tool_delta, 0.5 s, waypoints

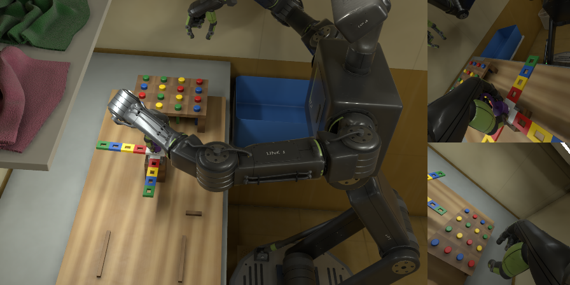R 10 883 1458, 0 100 0, -100 0 3, 21, tips 15 21 125, 15 72 125, 6 43 74, -10 40 66, -21 39 59. L -100 1022 1098, -2 100 0, -57 -1 -82, 23, tips 16 -29 123, 21 -67 125, 4 -68 125, -13 -64 121, -28 -66 110. Base. Camera 1161, 4 67 74, 100 -6 0

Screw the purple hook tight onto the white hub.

R501499499t500500499i500500500m500500501r500500500l500500500 L503498502500502501485t500478492i499513497m501508498r500500500l500500500 B500500500
